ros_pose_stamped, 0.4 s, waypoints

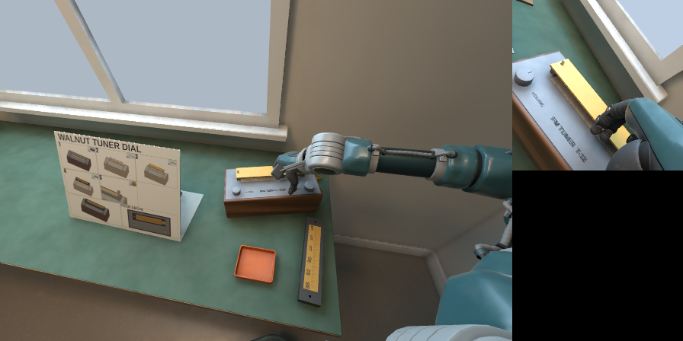R 487 -209 961, -1 1 -100, 99 16 0, 52, tips 15 14 124, 24 80 126, 7 80 126, -10 40 66, -22 39 60. Base. Camera 130 -25 1433, 66 -17 -73, -26 -97 0
pose: {position: {x: 0.4865, y: -0.2087, z: 0.9607}, orientation: {x: -0.647, y: -0.762, z: 0.000, w: 0.004}}
gripper: {position: 0.0516}
thumb: {thumb_x: 0.0152, thumb_y: 0.0136, thumb_z: 0.1239}
index: {index_x: 0.0241, index_y: 0.0804, index_z: 0.1256}
middle: {middle_x: 0.0066, middle_y: 0.0799, middle_z: 0.1255}
ring: {ring_x: -0.0099, ring_y: 0.0402, ring_z: 0.0660}
little: {little_x: -0.0216, little_y: 0.0391, little_z: 0.0598}
base: {forward: 0.0000, left: 0.0000, turn_left: 0.000}

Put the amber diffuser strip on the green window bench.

pose: {position: {x: 0.5685, y: -0.1915, z: 0.9784}, orientation: {x: -0.767, y: -0.642, z: 0.001, w: 0.002}}
gripper: {position: 0.0514}
thumb: {thumb_x: 0.0153, thumb_y: 0.0133, thumb_z: 0.1239}
index: {index_x: 0.0234, index_y: 0.0799, index_z: 0.1260}
middle: {middle_x: 0.0065, middle_y: 0.0802, middle_z: 0.1248}
ring: {ring_x: -0.0099, ring_y: 0.0403, ring_z: 0.0661}
little: {little_x: -0.0214, little_y: 0.0391, little_z: 0.0599}
base: {forward: 0.0000, left: -0.0001, turn_left: 0.000}
